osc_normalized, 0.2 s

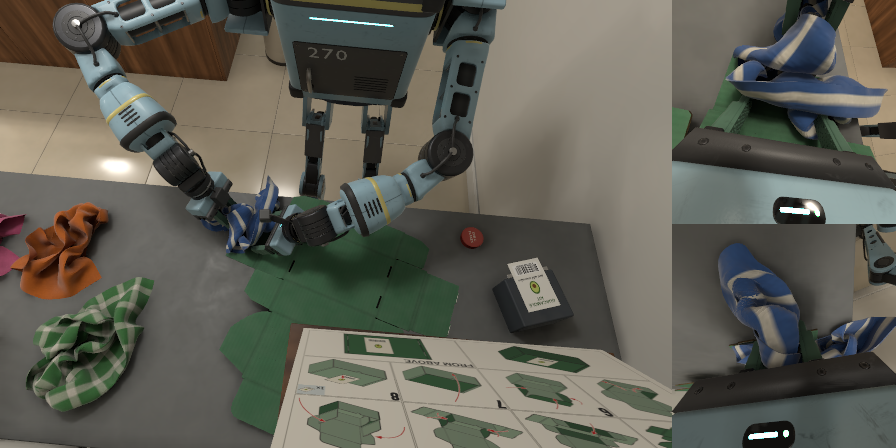R 438 -251 17, 12 43 -90, -97 25 -1, 33. L 471 -164 18, -17 -67 -73, -97 25 0, 84. Base. Camera 858 29 896, -44 -2 -90, -10 99 3

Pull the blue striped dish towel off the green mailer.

[0.000, 0.000, 0.000, 0.008, 0.002, -0.002, 0.57, 0.000, 0.000, 0.000, 0.000, 0.000, 0.000, -0.52, 0.000, 0.000, 0.000]
